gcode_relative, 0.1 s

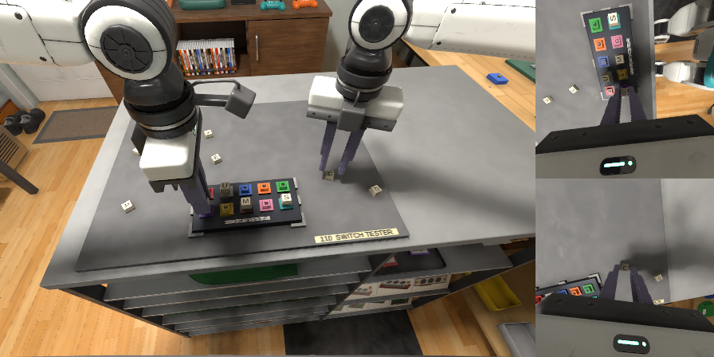R 462 -128 51, 0 0 -100, -27 -96 0, 26. L 367 110 68, 0 0 -100, -99 -11 0, 17. Base. Head 0 52. Camera 145 0 411, 62 0 -79, 0 -100 0

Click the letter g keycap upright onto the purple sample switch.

T2 G91 G1 X-0.3 Y0.0 Z0.0 A0.0 B-1.5 C0.0 S0.3
